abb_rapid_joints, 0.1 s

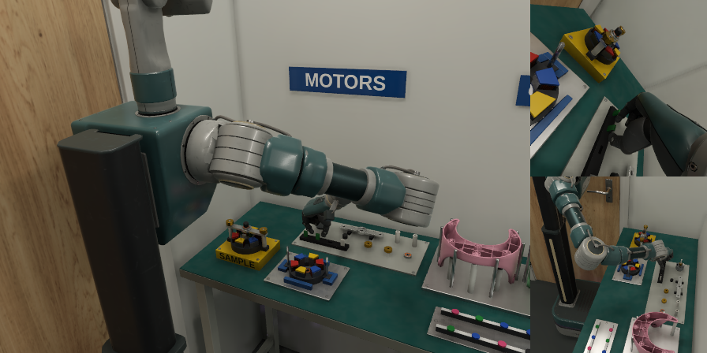R joints 55 51 -81 91 97 -38 -67, 527 -119 37, 24 3 -97, 6 100 4, 12, tips 15 27 124, 15 65 126, 7 43 74, -10 40 66, -21 39 60. Torso joints 770. Base. Camera -541 -541 737, 80 44 -41, 46 -89 -7
MoveAbsJ [54.6,50.8,-81.1,91.0,97.0,-37.6,-67.2], vmax, fine, tool0;
g_MoveTo 11.8;
Set_thumb [14.6,27.5,124.4];
Set_index [15.3,65.3,125.6];
Set_middle [6.7,43.2,74.3];
Set_ring [-9.8,40.0,66.1];
Set_little [-21.0,39.0,59.5];
Set_torso [769.9];
Set_base [0.0,0.0,0.0];

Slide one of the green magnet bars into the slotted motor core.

MoveAbsJ [54.2,50.6,-81.1,90.6,97.0,-37.3,-67.6], vmax, fine, tool0;
g_MoveTo 11.4;
Set_thumb [14.7,27.3,124.4];
Set_index [14.8,65.8,126.2];
Set_middle [6.6,43.2,74.4];
Set_ring [-9.8,39.9,65.8];
Set_little [-21.4,38.9,59.8];
